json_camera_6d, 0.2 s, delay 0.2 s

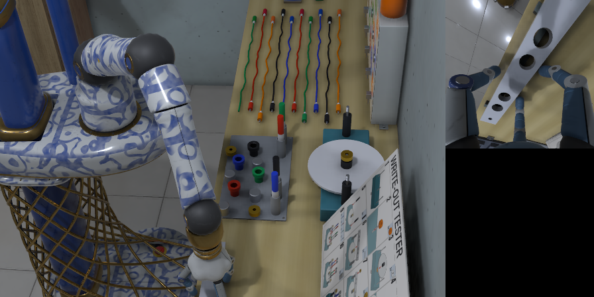R -19 314 1551, 8 72 68, 99 3 -14, 73, tips 0 -45 146, 39 22 146, -39 22 146. Base. Camera 1302, -7 -73 -68
{"arm": {"position": [-0.019, 0.314, 1.551], "rotation": [0.121, -0.688, 0.715, 0.990, 0.028, -0.141], "gripper": 0.073, "thumb": [0.000, -0.045, 0.146], "index": [0.039, 0.022, 0.146], "middle": [-0.039, 0.022, 0.146]}, "base": [0.000, 0.000, 0.000]}

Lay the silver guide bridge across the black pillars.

{"arm": {"position": [-0.020, 0.314, 1.551], "rotation": [0.121, -0.688, 0.716, 0.990, 0.027, -0.141], "gripper": 0.051, "thumb": [0.000, -0.035, 0.147], "index": [0.030, 0.018, 0.146], "middle": [-0.030, 0.018, 0.146]}, "base": [0.000, 0.000, 0.000]}
